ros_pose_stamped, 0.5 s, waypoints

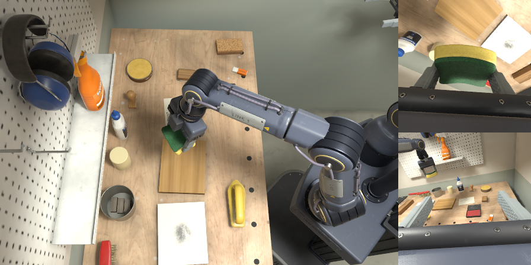R 349 -299 408, 59 80 -7, 79 -60 -14, 110. L 504 400 310, 9 24 -97, -97 25 -2, 74. Camera 223 658 1188, 26 -32 -91, -71 -70 4
right_pose: {position: {x: 0.3489, y: -0.2995, z: 0.4077}, orientation: {x: -0.675, y: -0.282, z: -0.586, w: 0.349}}
right_gripper: {position: 0.1100}
left_pose: {position: {x: 0.5039, y: 0.3997, z: 0.3097}, orientation: {x: -0.607, y: 0.784, z: 0.070, w: 0.111}}
left_gripper: {position: 0.0743}

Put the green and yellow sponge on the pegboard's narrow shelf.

right_pose: {position: {x: 0.3490, y: -0.2994, z: 0.4077}, orientation: {x: -0.675, y: -0.282, z: -0.586, w: 0.349}}
left_pose: {position: {x: 0.5644, y: 0.4894, z: 0.3793}, orientation: {x: -0.448, y: 0.854, z: 0.075, w: 0.252}}
left_gripper: {position: 0.0717}
